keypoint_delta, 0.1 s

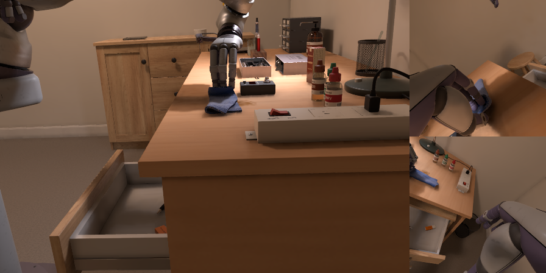R -337 -18 571, 0 100 0, 93 0 -36, 106, tips 16 -12 136, 28 115 137, 6 116 138, -18 116 134. L 28 166 849, -7 91 -40, 12 41 90, 14, tips 17 -36 137, 24 -67 138, 6 -67 138, -13 -67 134. Camera 942, -2 32 95, 100 5 0

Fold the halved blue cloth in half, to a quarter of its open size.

L501500502500503506498497495t500502500i500499500m500499500r500498500
